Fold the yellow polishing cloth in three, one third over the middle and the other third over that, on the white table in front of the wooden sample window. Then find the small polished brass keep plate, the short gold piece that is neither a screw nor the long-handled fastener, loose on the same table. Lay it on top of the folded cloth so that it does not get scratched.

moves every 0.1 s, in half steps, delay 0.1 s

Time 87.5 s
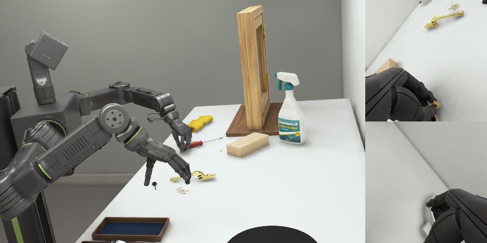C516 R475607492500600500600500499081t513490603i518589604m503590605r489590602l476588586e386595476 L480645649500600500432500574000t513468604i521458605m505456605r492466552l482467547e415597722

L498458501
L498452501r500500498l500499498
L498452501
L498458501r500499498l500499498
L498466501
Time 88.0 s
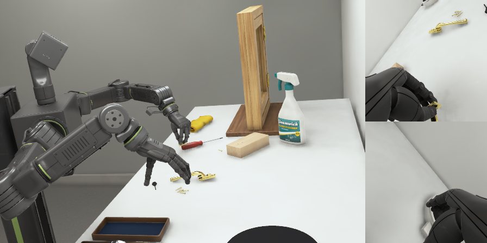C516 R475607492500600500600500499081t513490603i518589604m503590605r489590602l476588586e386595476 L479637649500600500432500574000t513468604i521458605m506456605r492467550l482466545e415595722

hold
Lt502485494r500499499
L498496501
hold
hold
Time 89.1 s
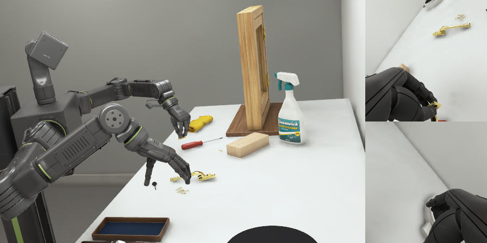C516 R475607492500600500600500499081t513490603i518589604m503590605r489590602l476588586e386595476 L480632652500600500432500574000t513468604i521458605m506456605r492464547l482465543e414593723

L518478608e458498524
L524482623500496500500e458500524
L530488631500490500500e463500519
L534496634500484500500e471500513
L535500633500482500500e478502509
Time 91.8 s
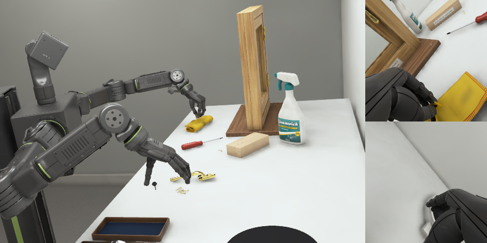C516 R475607492500600500600500499081t513490603i518589604m503590605r489590602l476588586e386595476 L500637726500600500416500554000t513468604i521458605m506456605r492464547l482465543e409595726

L497526499
L498520501
hold
hold
L497500499
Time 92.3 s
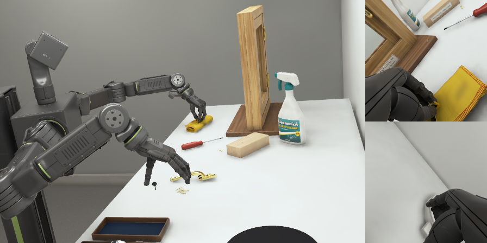C516 R475607492500600500600500499081t513490603i518589604m503590605r489590602l476588586e386595476 L500641726500600500416500554000t513468604i521458605m506456605r492464547l482465543e409597726

hold
Lt503485494i497507497m499508496
hold
hold
hold
hold
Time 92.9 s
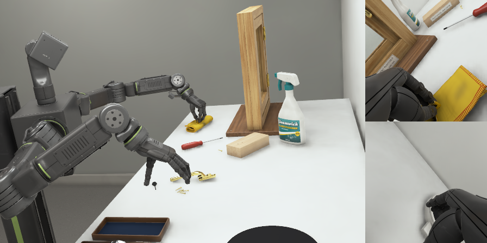C516 R475607492500600500600500499081t513490603i518589604m503590605r489590602l476588586e386595476 L499641726500600500416500554000t514468604i520458605m506457605r492464547l482465543e409597726

L499498498
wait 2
Lt501492497i499504498m499503498
Lt499500500i500501500m500501500
Lt500501500i500499500m500499500
Lt500501500i500499500m500498500
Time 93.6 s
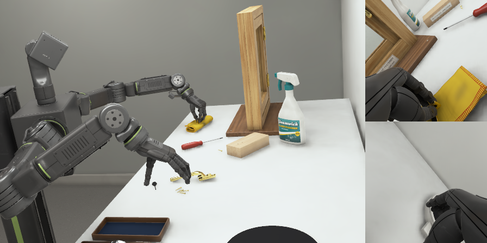C516 R475607492500600500600500499081t513490603i518589604m503590605r489590602l476588586e386595476 L500641726500600500416500554001t513470604i520456606m506456605r492464547l482465543e409597726

Lt500502500i500496501m500498500
Lt500502500i500495500m500497500
Lt500508500i500485500m500490500r500500501l500500501
Lt500507500i500488500r500502505l501502503
Lt500503500i501489499r500501504l500502504
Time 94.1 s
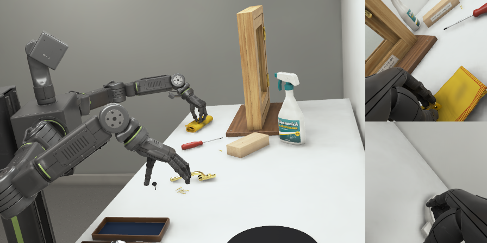C516 R475607492500600500600500499081t513490603i518589604m503590605r489590602l476588586e386595476 L500641726500600500416500554017t513477604i519447606m506447605r492465549l482466544e409597726

Li500497499
Li500500499r500500502
Ll501500501
Lr500500502l501500501
Ll500500501
Lr500500502l500500502
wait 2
Lr500501501
L497492499
L497484499
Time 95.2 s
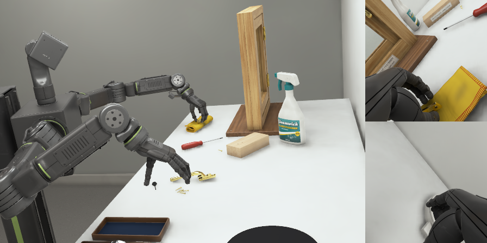C516 R475607492500600500600500499081t513490603i518589604m503590605r489590602l476588586e386595476 L500641726500600500416500554020t513477604i520444605m506444605r492466555l482467550e409597726

L497472499
L498460501
L498450501
L498442501
L495432498t500501500i500499500m500499500
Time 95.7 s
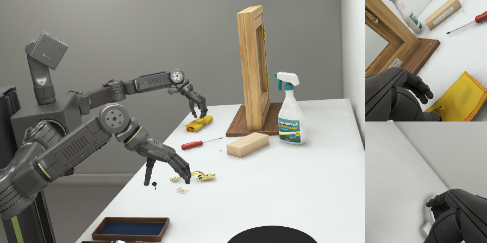C516 R475607492500600500600500499081t513490603i518589604m503590605r489590602l476588586e386595476 L500634726500600500416500554020t513477604i520444605m506444605r492467556l482467550e409594726

L488420499
L471416497t500506500i500494500m500494500e480468508
Re503502501 L451420496t500507500i500494500m499494500
L436430495t500505500
L435442496t500506500i500494500m500494500
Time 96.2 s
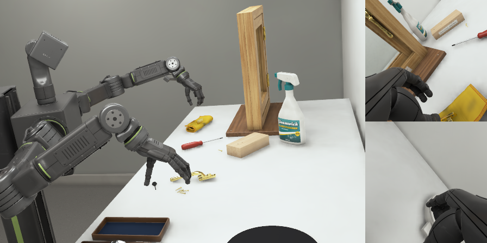C516 R475607492500600500600500499081t513490603i518589604m503590605r489590602l476588586e386595476 L494618725501600500416500554031t513483604i520439605m505439605r492467556l482467550e403589729

L444456496i500496500m500496500
L458468497t500505500i500495500m500495500
L472480499
L484488499
hold
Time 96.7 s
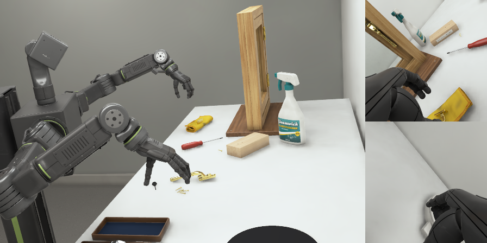C516 R475607492500600500600500499081t513490603i518589604m503590605r489590602l476588586e386595476 L485611724501600500416500554043t513488604i520433605m505433605r492467556l482467550e397588731

hold
hold
hold
hold
hold
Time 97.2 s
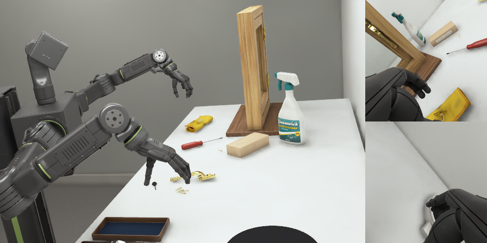C516 R475607492500600500600500499081t513490603i518589604m503590605r489590602l476588586e386595476 L484610724500600500416500554044t513489604i520432605m505432605r492467556l482467550e396588731

hold
hold
hold
hold
hold
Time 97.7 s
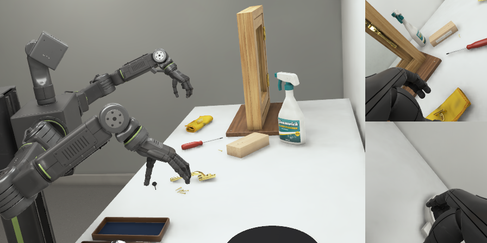C516 R475607492500600500600500499081t513490603i518589604m503590605r489590602l476588586e386595476 L484610724500600500416500554044t513489604i520432605m505432605r492467556l482467550e396588731

done
